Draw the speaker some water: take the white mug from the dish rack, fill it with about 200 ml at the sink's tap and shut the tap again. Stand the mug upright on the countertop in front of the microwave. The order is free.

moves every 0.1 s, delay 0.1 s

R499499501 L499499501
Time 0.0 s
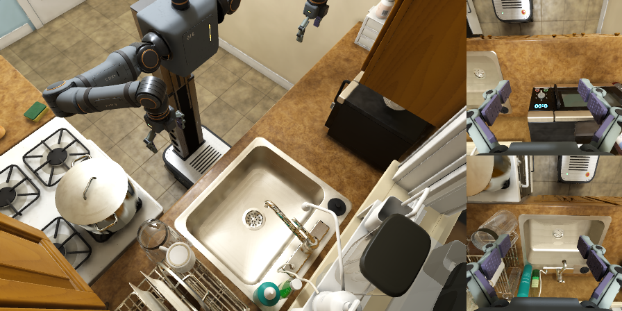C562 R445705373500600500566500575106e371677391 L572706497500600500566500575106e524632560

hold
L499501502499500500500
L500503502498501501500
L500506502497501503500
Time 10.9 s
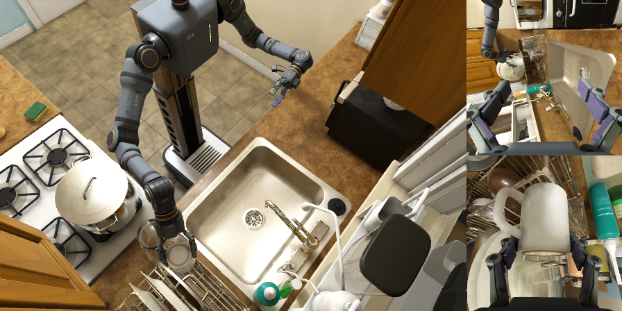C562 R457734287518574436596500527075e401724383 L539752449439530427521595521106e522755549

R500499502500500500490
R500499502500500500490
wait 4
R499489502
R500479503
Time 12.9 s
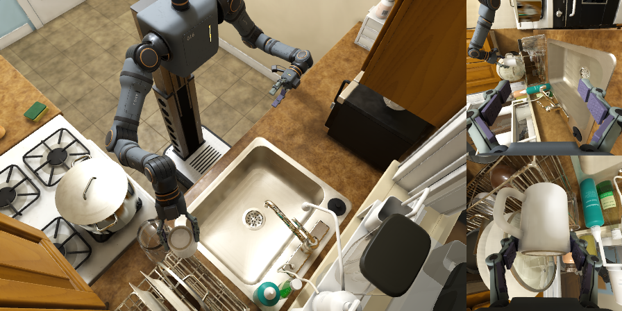C562 R462720296520574436596499529075e403722381 L540751448439529426520596521106e522755548

R552521526502483494500 L513486479501494509500
R555521529502482492500 L513485476502493510500
R554520532502482492500 L512483476502493511500
R553517536502482491500 L511482476502494512500
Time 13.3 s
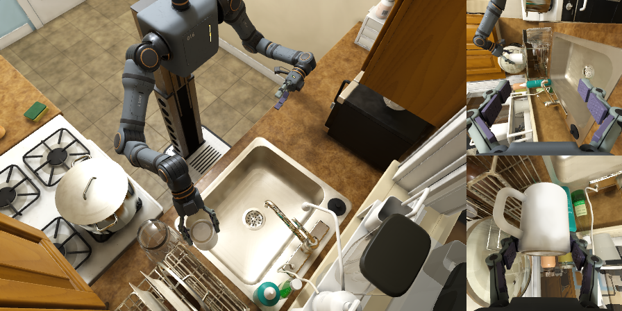C562 R480727304537574443588492547075e408729384 L544747440441524423508597524106e523757539

R552515538502482490500 L511482476502494512500
R552514541502482489500 L512482475503494512500
R551512542502482488500 L512482473503494513500
R550510544502483488500 L512482472504495514500
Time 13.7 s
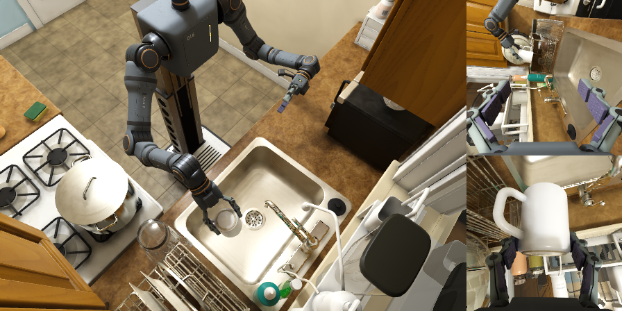C562 R498733316556570455575481563075e413736388 L548741431444518419492596527106e524757528

R549507546502483487500 L511482471504495516500
R548504548503484486500 L511482470505496517500
R546501550503485485500 L510483468506496518500
R543498551503486484500 L510484467508496518500
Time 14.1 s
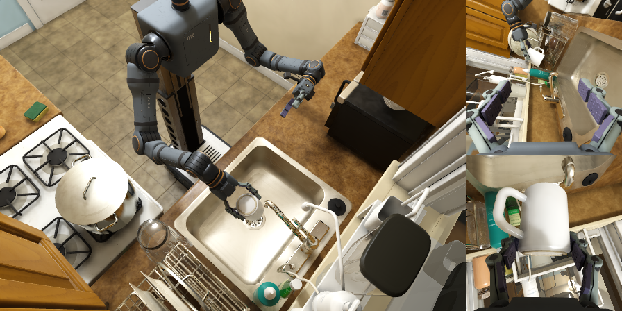C562 R515736331573561469558469575075e419743394 L552736420445512418473591531106e526755516

R540496550502486484500 L509485466509497519500
R535493547502487484500 L508487466510497519500
R531491545503489485500 L506488467511498520500
R527489541503491486500 L505491468512498519500
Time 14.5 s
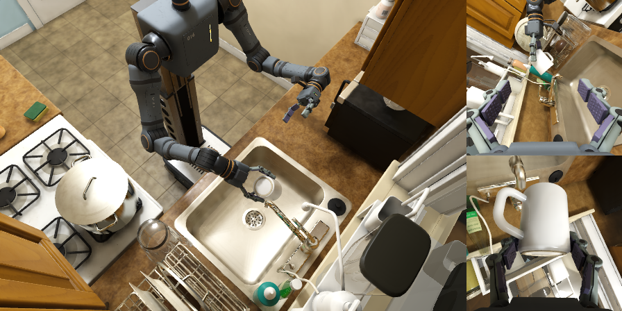C562 R528736347587547482539458582075e423750402 L555731408445509417453579540106e527750504

R523488538503492486500 L503492469512499519500
R520487534502493487500 L501494469512499518500
R517487531502494488500 L499494470513499518500
R514487528502495489500 L496495471514500518500
